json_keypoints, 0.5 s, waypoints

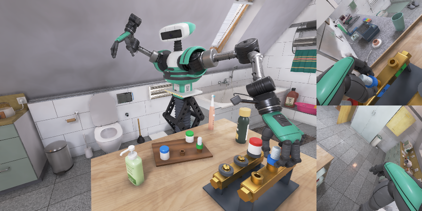R 429 31 1396, 0 0 -100, 100 0 0, 96, tips 15 -12 123, 21 106 124, 4 106 125, -13 107 122, -28 104 102. L 224 805 1073, 1 0 -100, -28 -96 0, 24, tips 17 -26 124, 24 -65 125, 5 -65 125, -9 -40 60, -21 -39 55. Base. Camera 678 972 1393, -41 -85 -34, -89 46 -7
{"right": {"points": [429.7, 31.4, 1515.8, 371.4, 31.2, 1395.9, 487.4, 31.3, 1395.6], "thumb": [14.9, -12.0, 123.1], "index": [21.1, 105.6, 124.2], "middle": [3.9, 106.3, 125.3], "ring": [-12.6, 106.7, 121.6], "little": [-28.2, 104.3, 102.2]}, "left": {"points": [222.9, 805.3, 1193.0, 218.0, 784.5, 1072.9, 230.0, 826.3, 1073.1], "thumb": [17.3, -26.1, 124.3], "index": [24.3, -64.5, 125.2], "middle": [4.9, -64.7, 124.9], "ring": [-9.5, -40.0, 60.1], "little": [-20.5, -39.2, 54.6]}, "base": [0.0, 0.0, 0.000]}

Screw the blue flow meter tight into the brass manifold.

{"right": {"points": [429.5, 31.8, 1515.8, 371.2, 31.5, 1395.9, 487.2, 31.7, 1395.7]}, "left": {"points": [222.9, 805.8, 1193.6, 217.8, 793.2, 1073.5, 229.9, 818.2, 1073.6], "thumb": [15.5, -53.4, 114.2], "index": [21.9, -50.1, 120.2], "middle": [5.2, -52.6, 119.9], "ring": [-9.9, -40.6, 57.5], "little": [-20.9, -40.3, 51.5]}, "base": [0.1, 0.1, 0.000]}
